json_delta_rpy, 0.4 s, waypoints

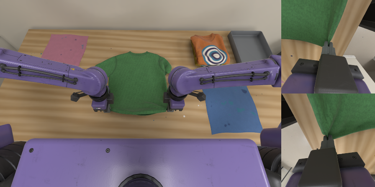R 293 -135 75, -15 0 -99, 99 -1 -15, 4. L 289 152 75, -15 0 -99, -99 1 15, 4. Base. Head 0 66. Camera 110 0 654, 41 0 -91, 0 -100 0

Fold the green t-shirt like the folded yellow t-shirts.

{"right": {"position": {"x": 23.4, "y": -6.5, "z": 56.8}, "rotation": {"roll": 0.0, "pitch": 2.6, "yaw": 0.0}}, "left": {"position": {"x": 26.1, "y": 5.2, "z": 56.9}, "rotation": {"roll": -0.1, "pitch": 2.7, "yaw": 0.0}}, "head": {"pan": 0.0, "tilt": -0.1}}
